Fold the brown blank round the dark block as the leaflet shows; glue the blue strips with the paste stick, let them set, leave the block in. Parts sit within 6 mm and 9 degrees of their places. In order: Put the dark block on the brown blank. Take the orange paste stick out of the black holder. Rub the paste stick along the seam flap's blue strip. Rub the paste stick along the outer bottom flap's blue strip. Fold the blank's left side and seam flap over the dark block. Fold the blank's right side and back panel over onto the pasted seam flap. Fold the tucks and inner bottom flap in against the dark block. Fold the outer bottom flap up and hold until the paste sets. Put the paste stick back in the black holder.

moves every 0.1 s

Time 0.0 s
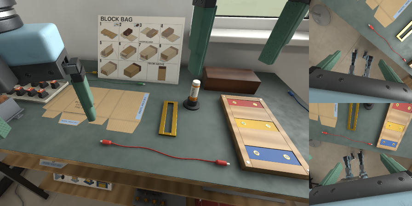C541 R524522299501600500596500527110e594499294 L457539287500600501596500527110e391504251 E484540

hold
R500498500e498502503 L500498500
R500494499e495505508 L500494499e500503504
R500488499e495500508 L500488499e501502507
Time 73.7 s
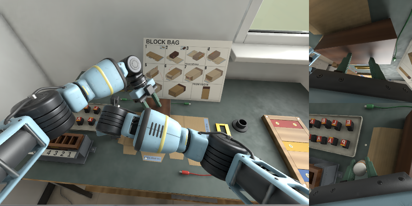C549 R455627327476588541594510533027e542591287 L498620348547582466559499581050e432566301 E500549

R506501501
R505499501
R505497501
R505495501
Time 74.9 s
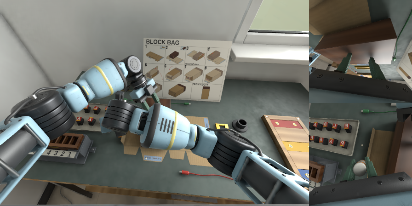C549 R460621326476588541594511533027e547590289 L498620348547582466559499581051e432566301 E500549

hold
R501500501
hold
hold
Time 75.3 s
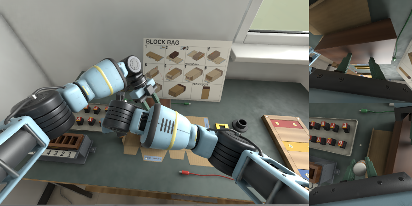C549 R461622326477588541594509533027e547590289 L498620348547582466559499581050e432566301 E500549

hold
R498492500
R498484497
R499483489500499499500
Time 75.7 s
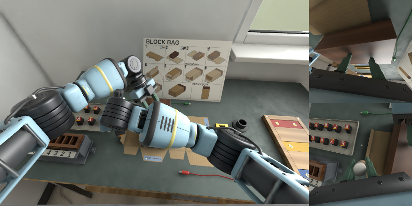C549 R460618325477588541594509533027e546589289 L498620348547582466559499581050e432566301 E500549

R503489480500499498500
R508494471499499497500
R516497465499499496500
R528502466499498495500e519508497
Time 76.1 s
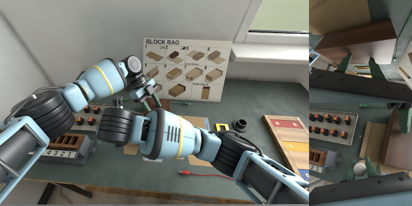C549 R465615312480589540594505535027e548591288 L498620348547581466559499581050e432566301 E500549

R537508471499496494500e529508497
R542512481499496496500e538509495
R541515488499496498500e541510493
R534516494499497499500e537508492
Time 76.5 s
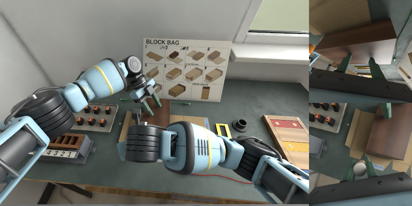C549 R482620304482591538592501540027e562595286 L498620348547582466559499581050e432566301 E500549

R524515498499498500500e529506493
R512514501
R504515501
R500512501
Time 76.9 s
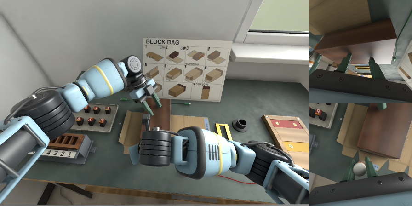C549 R487626304481591538591502541027e571597284 L498620348547582466559499581051e432566301 E500549

R500509500
hold
hold
R501501501500499500500
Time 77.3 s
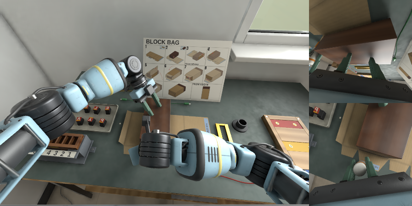C549 R486627304481591538591502541027e571598283 L498620348547582466559499581051e432566301 E500549

R503501501
R508501500500497500500
R512501499500495500500
R515501499500494500500
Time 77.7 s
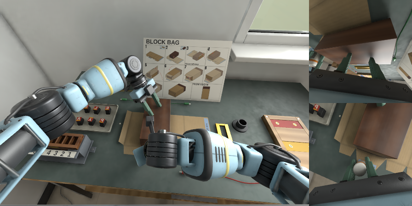C549 R490627304479590537589502546027e575597282 L498620348547582466559499581051e432566301 E500549

R517501499500493500500
R517501499499493499500
R517501498499493499500
R516501499500493500500
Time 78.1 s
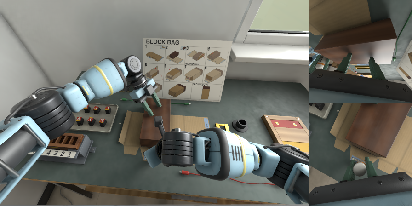C549 R497627303476591534583502555027e584596281 L498620348547582466559499581051e432566301 E500549

R515500499500493500500
R510497499
R503494499500498500500e504494503
R495492497500495500500
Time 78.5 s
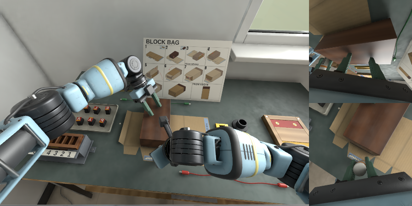C549 R500625302474591533580502560027e590594280 L498620348547582466559499581051e432566301 E500549

R489491493500490499500
R484492490498488500500
R483495490495488501500
R485499492493490501500
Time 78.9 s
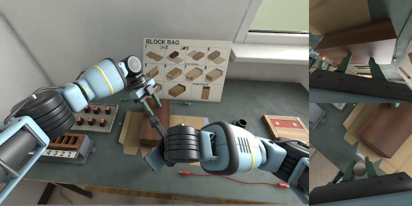C549 R494622298468592524568505573027e586592283 L498620348547582466559499581051e432566301 E500549

R488502494493493501500
R493501496495497501500
R498501499
hold
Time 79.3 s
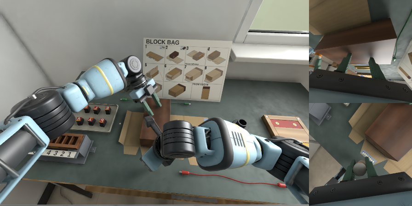C549 R491623297467593517565510575027e584592284 L498620348547582466559499581051e432566301 E500549

hold
R500505502500500499500
R500510503
R500511503
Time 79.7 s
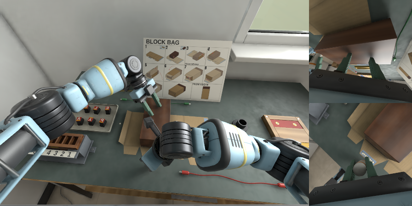C549 R491626297468593517565509575027e584592284 L498620348547582466559499581051e432566301 E500549

R500509504
R500505505
R501502505
R501501505
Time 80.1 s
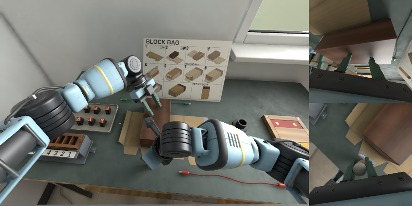C549 R491627299468593517565509575027e584593283 L498620348547582466559499581051e432566301 E500549

R501500505
R500499505
R500497504
R500495505
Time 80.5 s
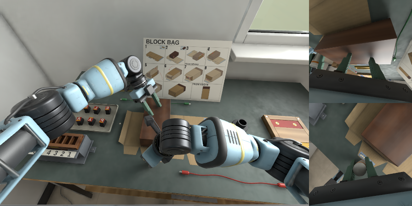C549 R491627299468593515565510575027e584593284 L498620348547582466559499581051e432566301 E500549

R500494505
R500494505
R500494505
R501493505504500500500
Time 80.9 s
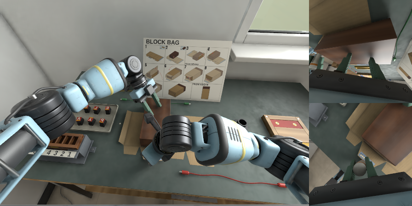C549 R491624300468593515565510575027e584592285 L498620348547582466559499581051e432566301 E500549

R501492505506501500500
R500492505506501500500
R500492505506500499500
R500493505506500499500
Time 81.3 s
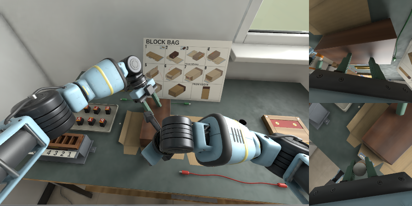C549 R491620301468592522565505576027e583590286 L498620348547582466559499581051e432566301 E500549

R501495505505500500500
R501496505504500500500
R501496504504500500500
R501495497502501499500e499496503
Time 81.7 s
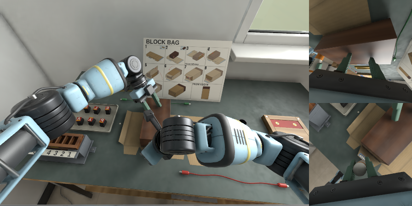C549 R492618302468591526566501575027e583589286 L498620348547582466559499581051e432566301 E500549

R503494489499502499500
R510495490499506500500
R520497496500511500500
R529498501501515500500
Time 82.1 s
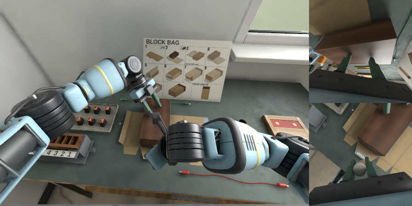C549 R498616298472591529574501567027e586589286 L498620348547581466559499581051e432566301 E500549

R533499502501517500500
R530500503501516500500
R526500502501514499500
R516500502501508499500
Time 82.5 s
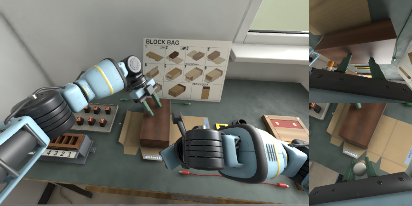C549 R510616299480591536587500549027e594590281 L498620348547582466559499581051e432566301 E500549

R505500501
hold
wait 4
R500501502
hold
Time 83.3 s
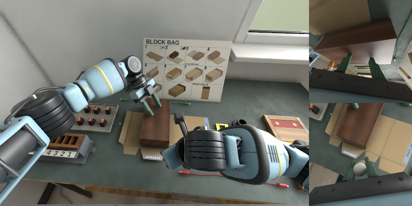C549 R510616299480591537587500549027e594590280 L498620348547582466559499581051e432566301 E500549

R500500501
hold
R502500501500501500500
R510501503500504500500
R520502506500507500500e517495493
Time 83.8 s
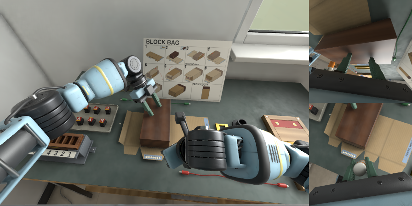C549 R512616300481591537588499547027e596590280 L498620348547581466559499581051e432566301 E500549

R532502509500511500500e527493488
R542503511500514500500e533492482
R547504512500516500500e536491477
R549504513500517500500e535488476
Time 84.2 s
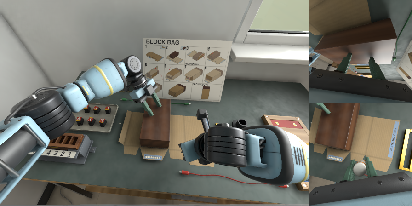C549 R528617304488591540596500529027e609587273 L498620348547582466559499581051e432566301 E500549

R549504514500517501500
R546506515500516501500
R542507515500513501500
R535509514500510501500
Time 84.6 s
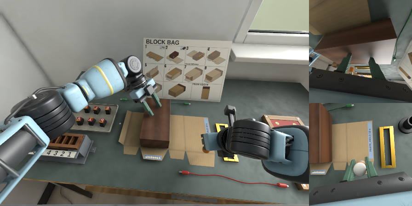C549 R548620310496591542600501507027e622581262 L498620348547582466559499581051e432566301 E500549

R525511512500507501500
R516512509499505501500
R508512505
R502513502
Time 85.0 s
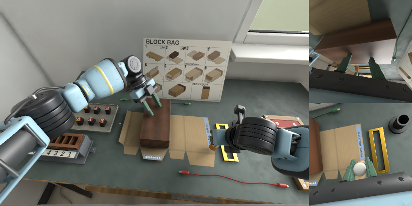C549 R556625314498591541600502499027e625580257 L498620348547582466559499581051e432566301 E500549

R500511500
R500508500
hold
R500504501
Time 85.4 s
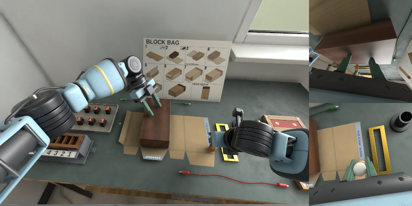C549 R556627314498591542600502499027e625581257 L498620348547582466559499581051e432566301 E500549

hold
hold
R501503502
R501501504
R502501510
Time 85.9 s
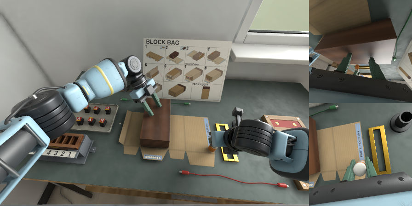C549 R556627314499591541600502499027e625580257 L498620348547582466559499581051e432566301 E500549

R502501516
R502501521e496498510
R502501525
R502501526
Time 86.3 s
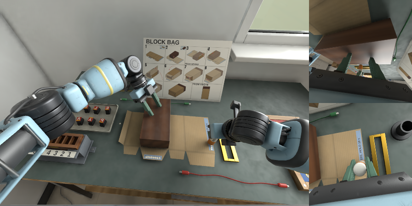C549 R557627322499591541600502499027e623580260 L498620348547582466559499581051e432566301 E500549

R503501526
R503501527
R503500527
R502500526
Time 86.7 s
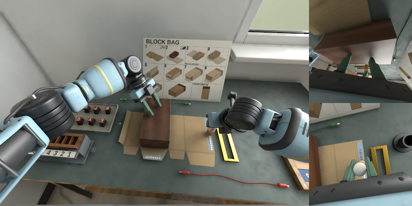C549 R558627333499591541600502499027e620580265 L498620348547582466559499581051e432566301 E500549

R502500526
R502500526
R503500526
R503500523
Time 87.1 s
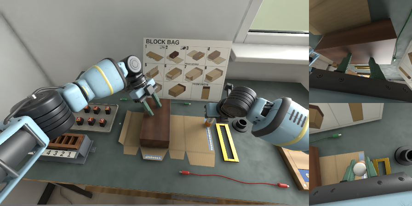C549 R559627344499591541600502499027e616581270 L498620348547582466559499581051e432566301 E500549

R502500520
R501500514e495496507
R501500508
R501497503 L499502500
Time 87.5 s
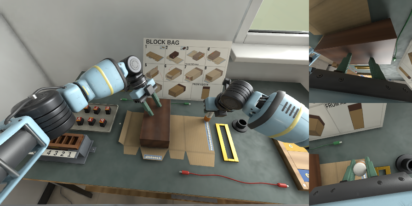C549 R560627351499591541600502499027e614580273 L498620348547582466559499581051e432566301 E500549

R499494500 L497497501
R498488499501500502500 L493491504
R496486497501500505500 L491486506
R497491497 L494490505
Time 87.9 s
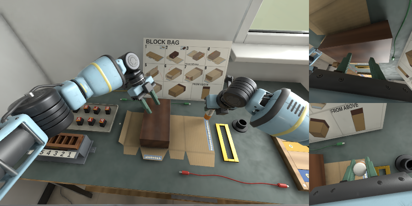C549 R559623350496591542600505499027e615579272 L496617349547582466559500581051e431564301 E500549

L498496502
hold
hold
R486501495500499503500 L488498502505506499460
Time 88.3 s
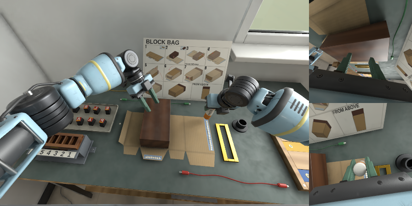C549 R558622350495591542600506499027e615579272 L495616350546582466559500581051e431564302 E500549

R471501490501498507500 L476496505509511499460
R459501486502497510500 L469495506511514499460
R454500485503496511500 L471495505511514499466
R452501485502496511500 L471495505511514499500
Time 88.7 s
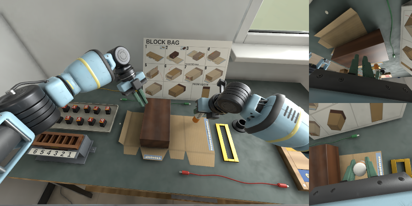C549 R543623344481588544598519503027e612584272 L484613352542586471573488568005e422562301 E500549

R454500487502496510500e487512504 L472496504511514499500e476494498
R459500492501497507500e485509507 L471499503511514499500e474495496
R466500497501499504500 L472501500511514499500
R476500500500500502500 L472503495511515499500
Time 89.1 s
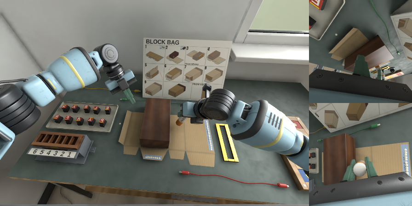C549 R525622341470584545595530507027e605588274 L471612353537590477585477548000e411561299 E500549

R484501500 L474506491511515499500
R492500501 L475510487511514499500
L476513483510514498500
L476515480510514498500
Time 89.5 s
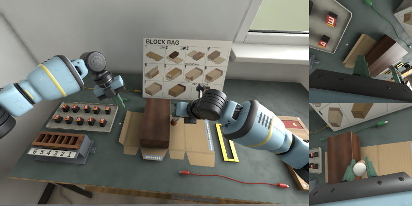C549 R521623341470584544595530507027e602589276 L460616348535592485592469524000e397563293 E500549

L476516479511514499500
L477517477511514499500
L478516478510513499500e470502477
L482513482508511499500
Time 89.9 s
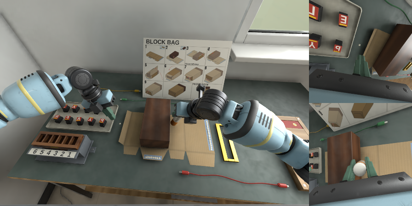C549 R521623341470584545595530508027e602589276 L451623339534594493594466500000e383566283 E500549

L486510487506508499500
L493506493503505499500
L498502498501502500500
hold
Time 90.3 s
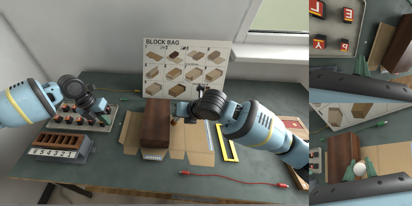C549 R521623341470584545595530507027e602589276 L447626335534594496593466490000e378566279 E500549

hold
R498500500 L506505507500499500500
R496500501500499500500 L513511514
R496500501 L518517520
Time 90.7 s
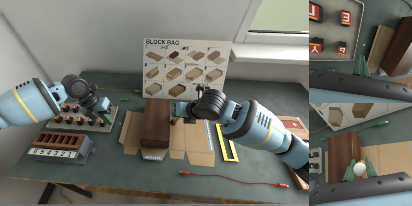C549 R520623341470584544595530508027e601589277 L449628338534594496593466491000e382568281 E500549

L520520521500499500500
R498500500 L517520514
L513518505
L510511500
